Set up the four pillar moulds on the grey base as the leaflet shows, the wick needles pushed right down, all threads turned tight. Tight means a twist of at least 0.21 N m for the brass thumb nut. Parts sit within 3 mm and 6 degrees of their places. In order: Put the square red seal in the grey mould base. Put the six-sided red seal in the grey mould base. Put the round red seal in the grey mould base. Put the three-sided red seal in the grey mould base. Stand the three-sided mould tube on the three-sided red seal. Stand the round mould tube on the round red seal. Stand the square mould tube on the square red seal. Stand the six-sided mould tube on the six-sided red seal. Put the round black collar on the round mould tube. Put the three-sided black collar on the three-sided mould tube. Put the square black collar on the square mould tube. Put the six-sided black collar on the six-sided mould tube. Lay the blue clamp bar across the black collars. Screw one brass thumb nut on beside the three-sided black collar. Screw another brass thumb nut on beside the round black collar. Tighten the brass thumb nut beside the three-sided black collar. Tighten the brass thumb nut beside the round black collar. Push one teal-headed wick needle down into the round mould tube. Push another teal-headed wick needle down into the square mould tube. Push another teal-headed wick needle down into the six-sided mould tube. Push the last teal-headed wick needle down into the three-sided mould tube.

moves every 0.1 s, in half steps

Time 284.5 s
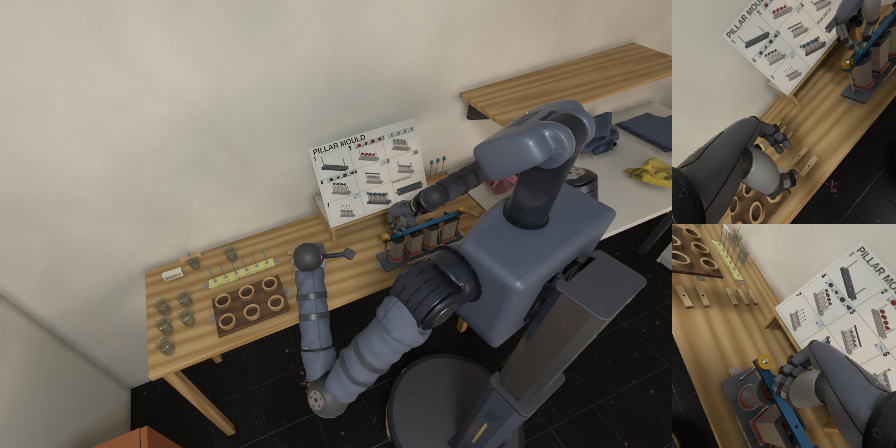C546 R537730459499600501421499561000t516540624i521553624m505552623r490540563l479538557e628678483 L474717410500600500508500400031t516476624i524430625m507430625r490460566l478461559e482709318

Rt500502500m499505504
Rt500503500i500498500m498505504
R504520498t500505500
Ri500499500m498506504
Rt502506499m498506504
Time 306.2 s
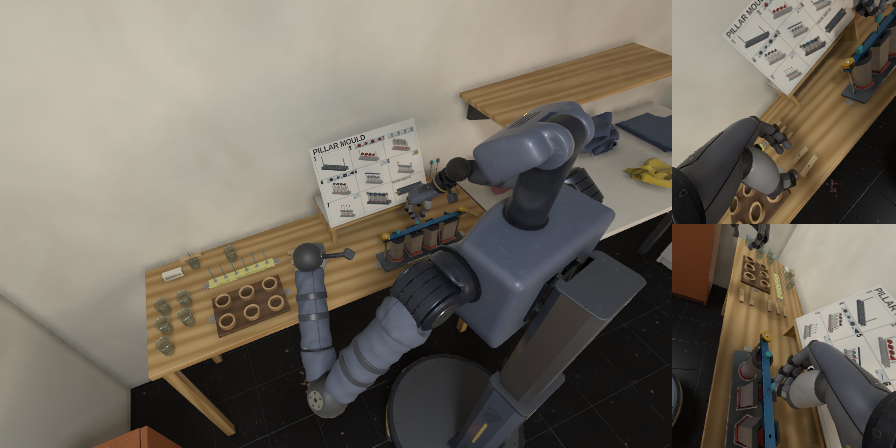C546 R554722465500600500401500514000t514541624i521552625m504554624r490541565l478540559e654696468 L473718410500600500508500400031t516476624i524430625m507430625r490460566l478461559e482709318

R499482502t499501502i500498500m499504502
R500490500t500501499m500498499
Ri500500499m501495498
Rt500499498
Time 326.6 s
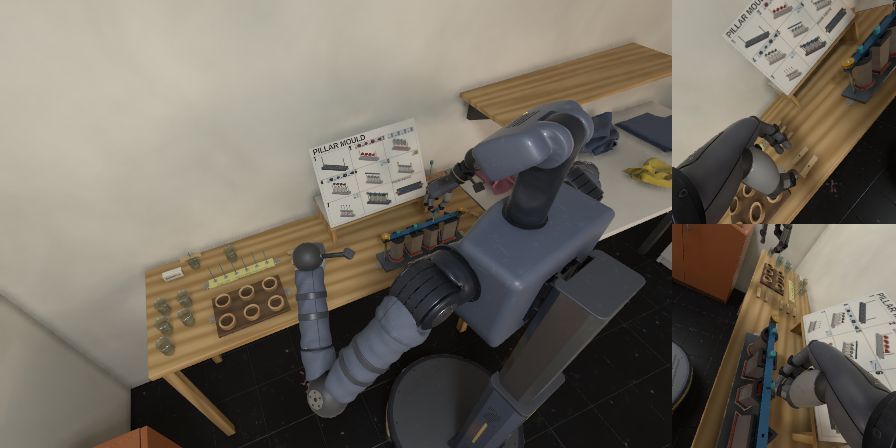C546 R571722472500600501400500496000t515540624i520551624m504552624r490540566l479540559e672686463 L473718410500600500508500400031t516476624i524430625m507430625r490460566l478461559e482709318

Ri501500500
Ri501502501
R499514504i502503501
R498516506i502505502
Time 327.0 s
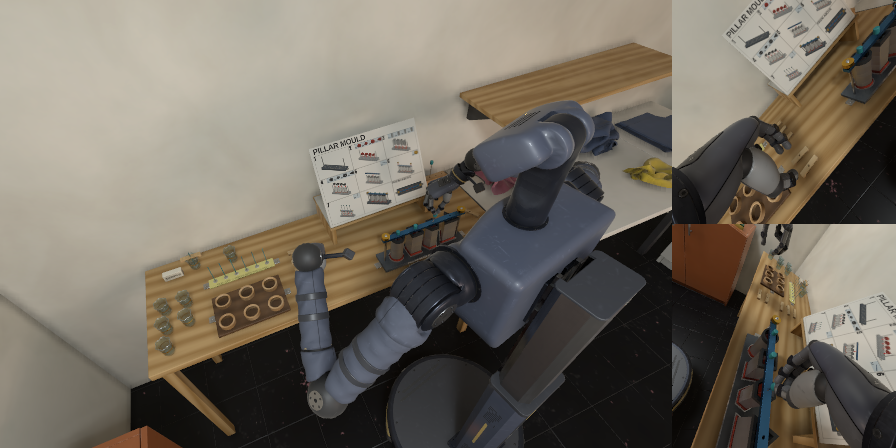C546 R570722471499600500400499495000t515540624i521550624m504552624r490540566l479540559e672686463 L473718410500600500508500400031t516476624i524430625m507430625r490460566l478461559e482709318

R499524504i501506502
R500532503t500502499i500507502
R502536501t500502499i498507503
R504538501i498506502
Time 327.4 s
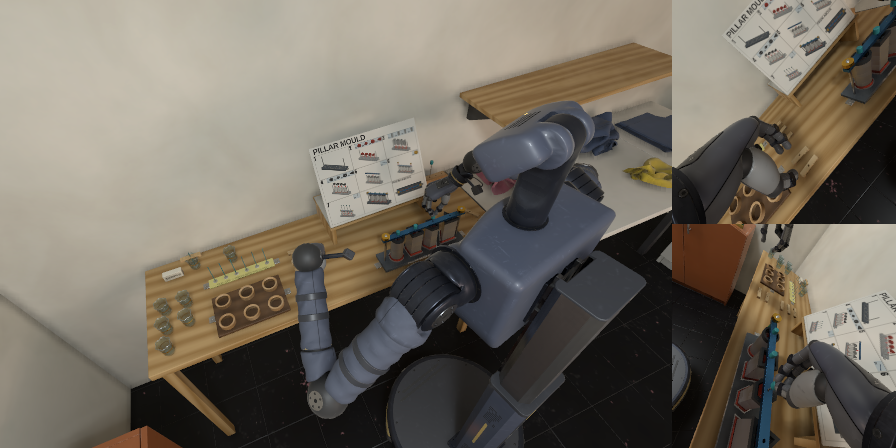C546 R569725472499600500400499495000t515542623i521554625m504552624r490540566l479540559e672688463 L473718410500600500508500400031t516476624i524430625m507430625r490460566l478461559e482709318

R506538502i498503502
R506540502t500499500i499500500m501500500
Ri500498500m501501500
R509540502i501497499
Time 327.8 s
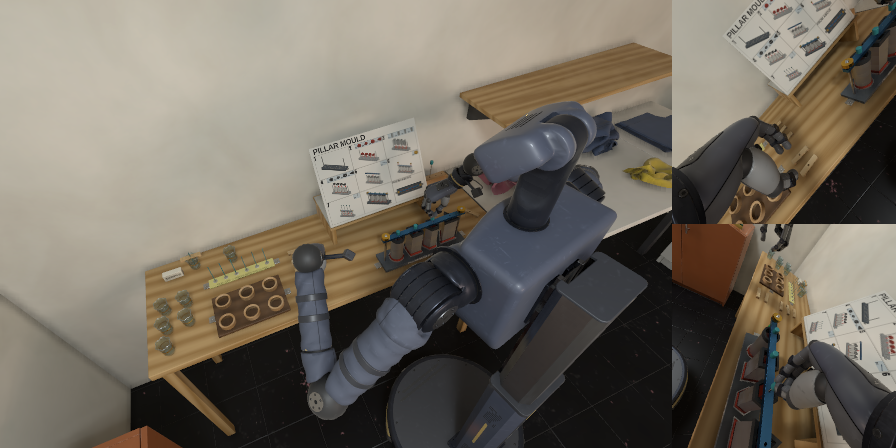C546 R569726472497600501400497496000t515541624i520553624m504551623r490540566l479540559e672688462 L473717409500600500508500400031t516476624i524430625m507430625r490460566l478461559e482709318

Rt500501501m501504501
Ri502498499
R513536500t500503500
R513528500t500503500m499502502
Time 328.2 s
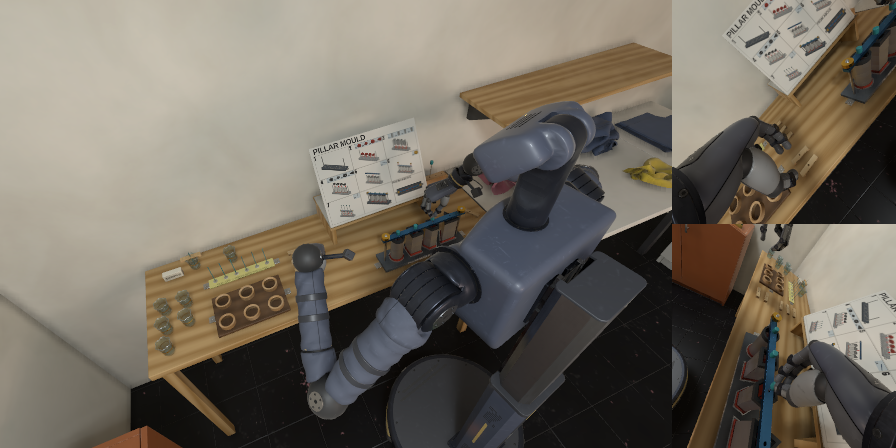C546 R569726472497600501400497496000t516542624i522552624m505554623r490540566l479540559e672688462 L473718409500600500508500400031t516476624i524430625m507430625r490460566l478461559e482709318

R513518500
R509510502t500499499i498500500m499498500
Rt501499498i498501501m499498500
R502508501t501500499i498500501m499497500
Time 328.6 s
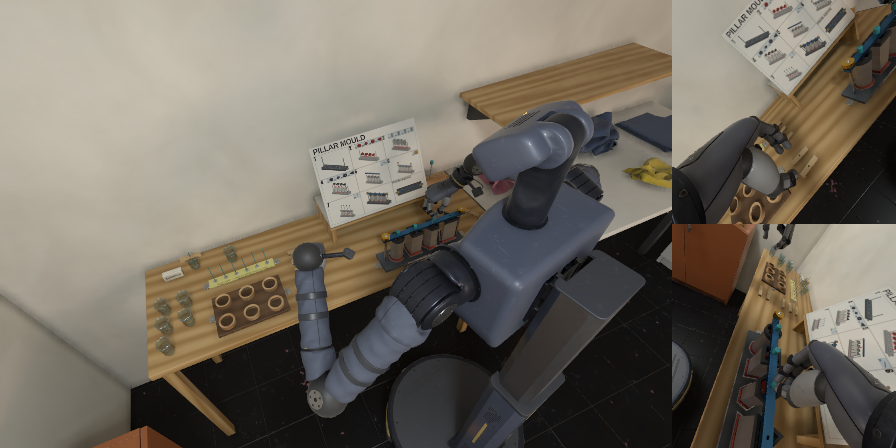C546 R570727472499600500400499495000t515540624i521552624m504552624r490540566l479540559e673687462 L473718410500600500508500400031t516476624i524430625m507430625r490460566l478461559e482709318

R499510504i498499501m500498500
R496510505i499500501m501500500
R495510503i500503501m501502500
R497510497i502506501
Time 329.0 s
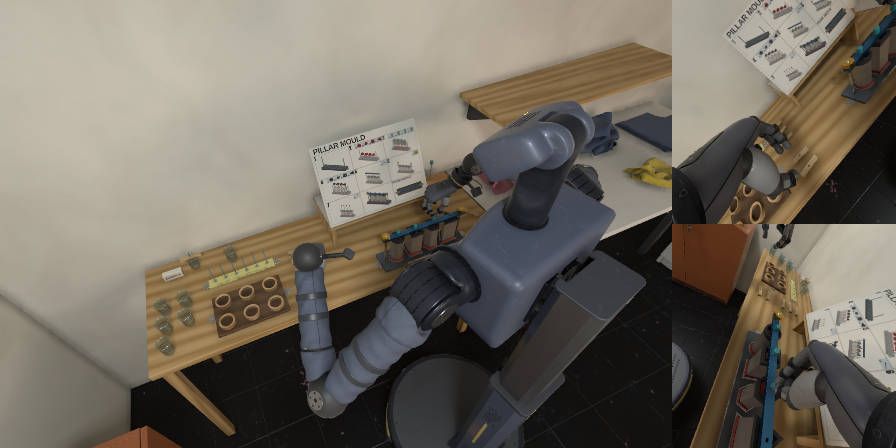C546 R570727472499600500400499495000t514538624i519549624m504551624r490540566l479540559e671688462 L473718410500600500508500400031t516476624i524430625m507430625r490460566l478461559e482709318

R501510496i502506501
R505510494i502506501m500502500
R505510494i503506501m499502500
R503516497i503506502
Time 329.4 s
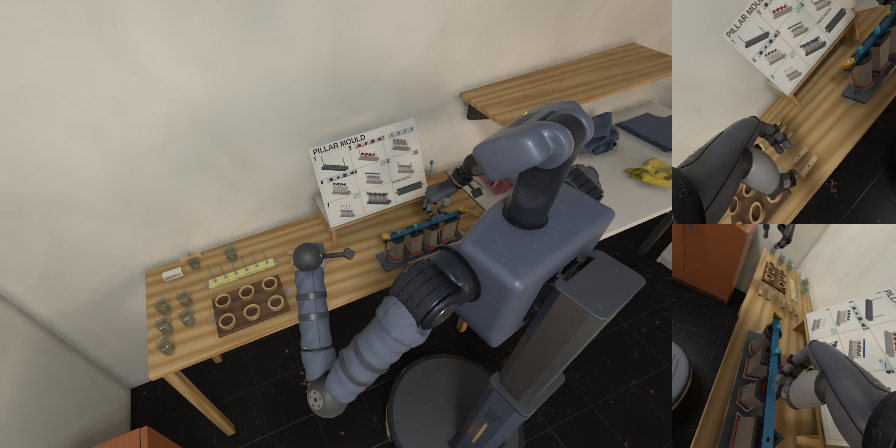C546 R570728472499600501400499496000t515540624i521552623m504553623r490540566l479540559e672688462 L473718410500600500508500400031t516476624i524430625m507430625r490460566l478461559e482709318

R503520500t500501500m499501501
R502524501i500502502
R502528501t500503500i498500501m500500502
Rt501504499i498498500m501500502
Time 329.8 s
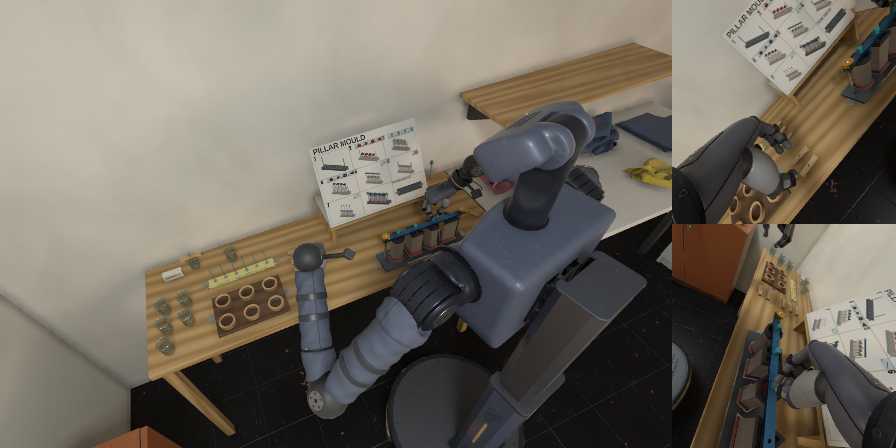C546 R570729472499600501400499496000t515540624i522551623m504552623r490540566l479540559e672688462 L473718410500600500508500400031t516476624i524430625m507430625r490460566l478461559e482709318

Rt501505499i498499500
Rt502506498i498499501m502502502
R503514500t501503499i499500501m501504502
Rt501502499i500502501m501505501
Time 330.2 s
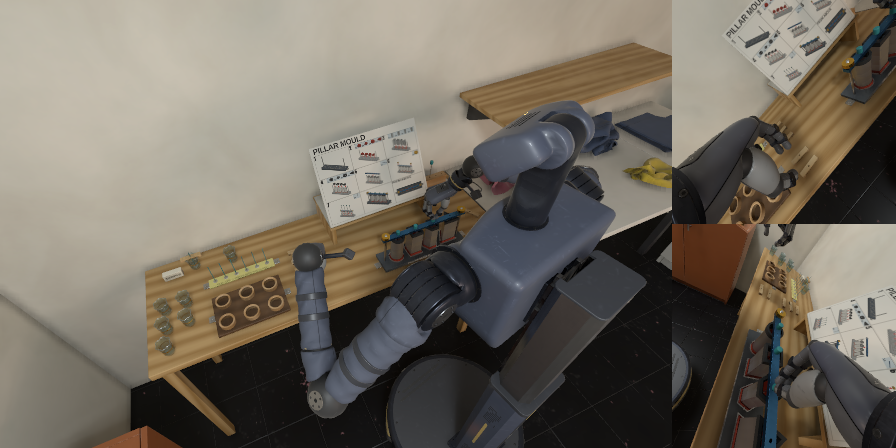C546 R570730472499600500400499496000t514540624i519550624m505551624r490540566l479540559e672689462 L474718410500600500508500400031t516476624i524430625m507430625r490460566l478461559e482709318

R502518501t501501500i502503501m499506501
R502528501i502506501m498505500
R502532501i502506501
R503530500498500496500t501503499i503506501m498501501
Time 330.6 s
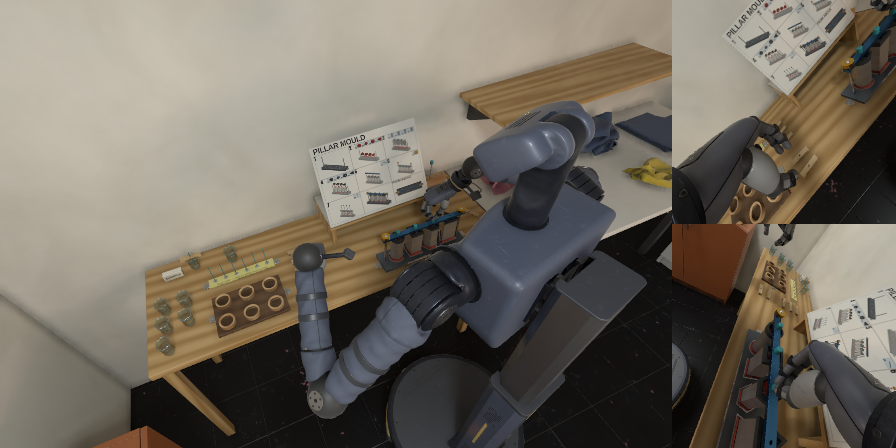C546 R569730472498600501400498496000t514539625i521550623m504554623r490540566l479540559e672689461 L474717410500600500508500400031t516476624i524430625m507430625r490460566l478461559e482709318

Rt502505498i503509503m499499502
Rt502506497m500497500
Rt502507497i500505503m501497499
Rt502508497i498503502
